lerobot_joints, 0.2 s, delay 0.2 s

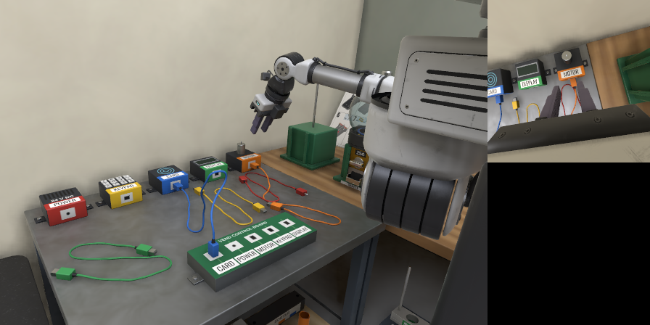R joints 73 95 -82 88 86 -70 -163, 836 -275 1004, 49 -1 -87, -2 -100 0, 32. Torso joints 631. Base. Camera 75 409 1286, 72 -59 -36, -62 -78 3
{"j1.pos": 73.5, "j2.pos": 94.8, "j3.pos": -82.1, "j4.pos": 88.1, "j5.pos": 86.5, "j6.pos": -70.2, "j7.pos": -162.7, "grip.pos": 29, "t1.pos": 630.9, "forward.pos": 0.0, "left.pos": 0.0, "turn_left.pos": 0.0}

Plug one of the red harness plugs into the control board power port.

{"j1.pos": 77.8, "j2.pos": 97.4, "j3.pos": -81.9, "j4.pos": 107.6, "j5.pos": 71.9, "j6.pos": -66.0, "j7.pos": -135.2, "grip.pos": 29, "t1.pos": 630.8, "forward.pos": 0.2, "left.pos": 0.0, "turn_left.pos": 0.0}
